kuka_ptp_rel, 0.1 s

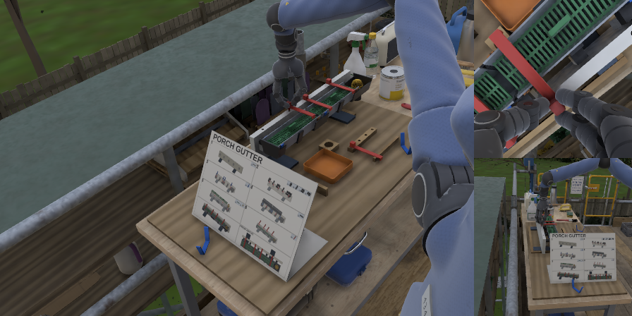R joints 6 117 -39 77 -63 33 69, 393 -1041 194, 0 0 -100, 100 9 0, 6, tips 0 -15 176, 15 12 178, -15 13 178. Torso joints 691. Base. Camera 348 389 1050, 15 -78 -61, -99 -9 -13

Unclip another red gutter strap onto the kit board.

PTP_REL {A1 0.64, A2 0.22, A3 -0.62, A4 0.32, A5 0.03, A6 0.01, A7 -0.05}
GRIP(0.0)
